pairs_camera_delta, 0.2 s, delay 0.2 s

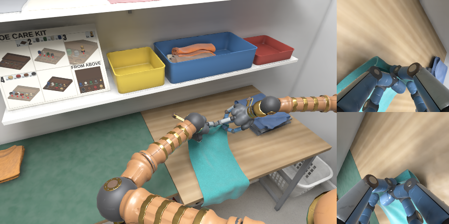R 301 61 1171, -51 32 80, 26 94 -21, 0, tips 0 -2 173, -20 0 142, -1 17 178, -62 0 179. L 142 93 1128, 14 18 97, -26 -94 21, 4, tips 0 4 175, -21 0 142, -2 -19 179, -62 0 179. Base. Camera 920, 1 -77 -64

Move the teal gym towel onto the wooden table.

R: position x=-12 y=+10 z=+55 rotation rx=+5.7 ry=-1.2 rz=+1.3 thumb thumb_x=+0 thumb_y=+7 thumb_z=-5 index index_x=+0 index_y=+0 index_z=+0 middle middle_x=+1 middle_y=-13 middle_z=-7 ring ring_x=+0 ring_y=+0 ring_z=+0 | L: position x=-12 y=+11 z=+54 rotation rx=+5.5 ry=-1.1 rz=+1.6 grip=-4 thumb thumb_x=+0 thumb_y=-9 thumb_z=-6 index index_x=+0 index_y=+0 index_z=+0 middle middle_x=+3 middle_y=+13 middle_z=-6 ring ring_x=-1 ring_y=+0 ring_z=+0 | base forward=+0 left=+0 turn_left=+0.0
